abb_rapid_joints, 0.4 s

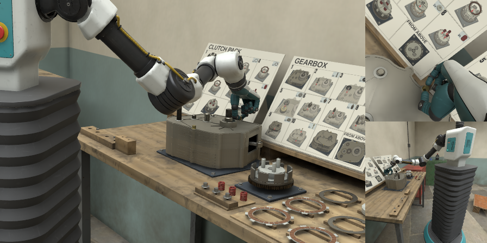R joints 16 41 81 26 -65 20, 500 -542 118, -1 -1 -100, 91 -41 0, 6, tips 18 32 106, 18 62 108, 6 44 72, -10 40 63, -22 40 56. Torso joints 453. Base. Camera -1283 -744 534, 95 21 -23, 22 -97 3
MoveAbsJ [16.3,40.9,81.5,26.5,-65.0,20.1], vmax, fine, tool0;
g_MoveTo 5.6;
Set_thumb [17.6,32.4,106.2];
Set_index [18.0,62.4,108.0];
Set_middle [6.0,43.7,72.3];
Set_ring [-9.9,40.2,62.5];
Set_little [-21.9,40.2,55.9];
Set_torso [453.2];
Set_base [0.0,0.0,0.0];

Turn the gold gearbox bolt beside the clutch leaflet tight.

MoveAbsJ [23.3,46.7,70.0,60.0,-66.3,-29.8], vmax, fine, tool0;
g_MoveTo 5.8;
Set_thumb [17.6,32.4,105.8];
Set_index [18.6,61.5,108.0];
Set_middle [6.3,43.3,74.3];
Set_ring [-9.9,40.1,65.2];
Set_little [-21.8,40.1,57.6];
